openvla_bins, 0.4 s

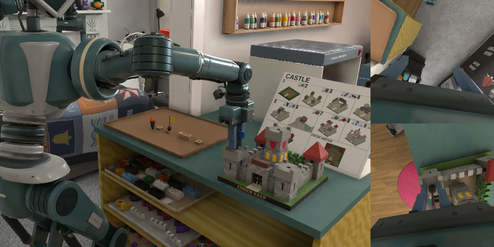R 148 58 1054, 2 95 32, 68 -25 69, 24. L -498 -334 1582, -2 94 33, -93 -14 35, 110. Base. Camera 1322, 2 -94 -33

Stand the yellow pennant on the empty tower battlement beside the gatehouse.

127 95 120 128 128 128 56 128 128 128 128 128 128 255 128 128 128
